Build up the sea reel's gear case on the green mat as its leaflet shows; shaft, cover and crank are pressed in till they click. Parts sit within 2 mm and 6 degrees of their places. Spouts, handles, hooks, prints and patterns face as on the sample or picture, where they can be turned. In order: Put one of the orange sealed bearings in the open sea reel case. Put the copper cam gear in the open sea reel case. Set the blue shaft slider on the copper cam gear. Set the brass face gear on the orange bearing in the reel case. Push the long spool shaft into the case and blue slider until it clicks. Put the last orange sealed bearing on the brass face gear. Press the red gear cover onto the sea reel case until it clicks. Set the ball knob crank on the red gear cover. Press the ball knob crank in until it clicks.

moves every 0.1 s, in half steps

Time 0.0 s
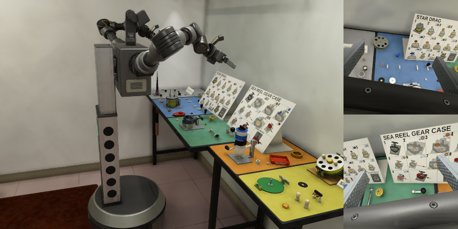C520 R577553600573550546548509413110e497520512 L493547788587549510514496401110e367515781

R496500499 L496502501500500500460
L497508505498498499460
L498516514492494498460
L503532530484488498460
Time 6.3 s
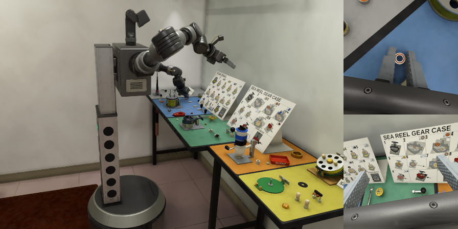C520 R577553600573550546548509413110e497521512 L537658804539576551580500440017e454588799

L498472499
L498440499
L497418495e529456501
L498402485e541434501
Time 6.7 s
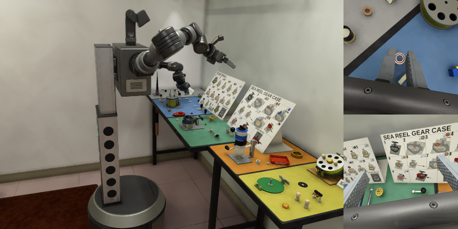C520 R577553600573550546548509413110e497521512 L537646803540576551580499439017e456584800

L496402474e552406497
L498412454499508502500e548392498
L496430429499520502500e541396494
L495456403499532502500e536416491
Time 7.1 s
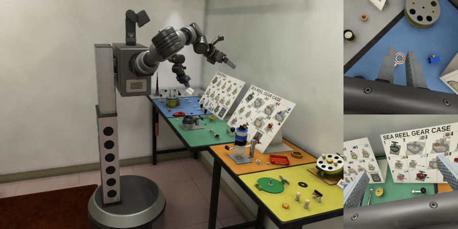C520 R577553600573550546548509413110e497521512 L537631793544576548574499433017e463565801

L493478384499538502500e544432483
L495494372499540502500e556438469
L494500368500538500500e570440456
L494502368500538500500e575436445
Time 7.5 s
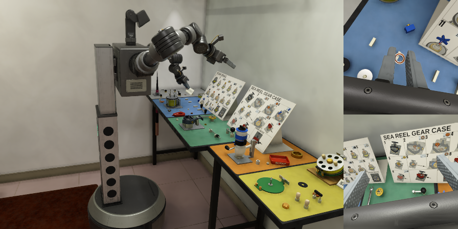C520 R577553600573550546548509413110e497521512 L536629773553576537558500418017e472552796

L492502367500538500500e574442439
L492502367499538502500e573462435
L492502367499538502500e569484436
L494502368500538500500e569484427
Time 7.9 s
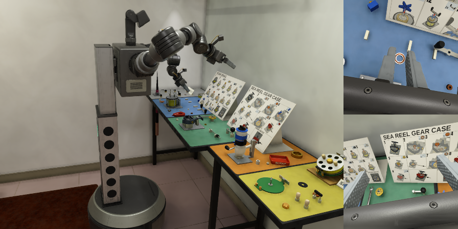C520 R577553600573550546548509413110e497521512 L535629745561576521533500406017e486542783

L494500368498538499500e567484420
L492500367500536500500e559488425
L492500367500536500500e552502429
L490500365500538500500e548512430
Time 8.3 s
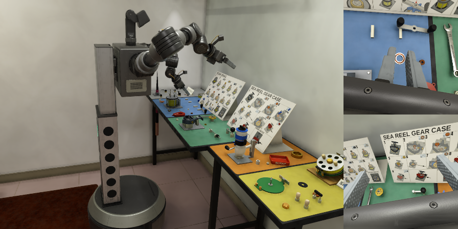C520 R577553600573550546548509413110e497521512 L535629723564576508512500401017e500539766

L492502367500538500500e539516438
L492502367500538500500
L492502367498538499500
L490500367498538499500
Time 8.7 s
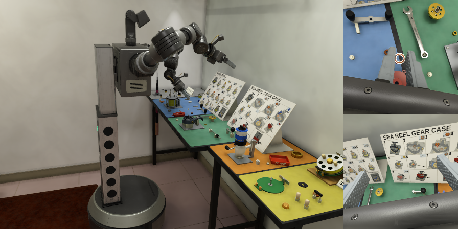C520 R577553600573550546548509413110e497521512 L534629698564576492487501401017e508540750

L490500367498538499500
L491500369500538500500
L491500369500538500500
L491500369498538499500
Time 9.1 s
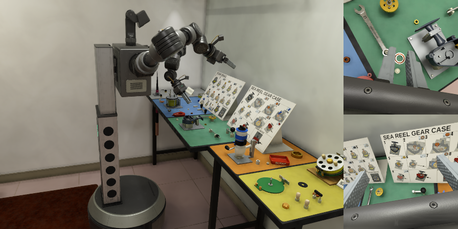C520 R577553600573550546548509413110e497521512 L533629673560577476463501407017e512546739

L491500371498538499500
L492504374498538499500
L491508378498540499500
L491522392498536499500
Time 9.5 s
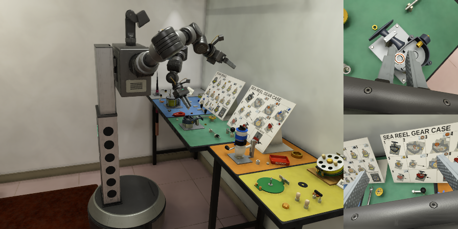C520 R577553600573550546548509413110e497521512 L532630649552576462441500419017e515554730

L493540411498526499500
L495554443498516499500
L496560474
L499550498
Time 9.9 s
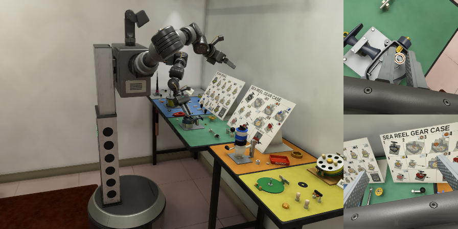C520 R577553599573550546549510413110e497519513 L532640634546576455430500428017e515566726

L498532508
L499514510
hold
hold
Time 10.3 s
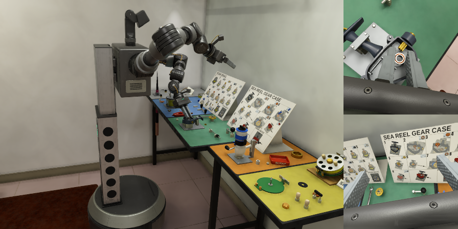C520 R577553601573550546548509413110e498517514 L532642636546576454431499428017e515570727

hold
hold
hold
hold
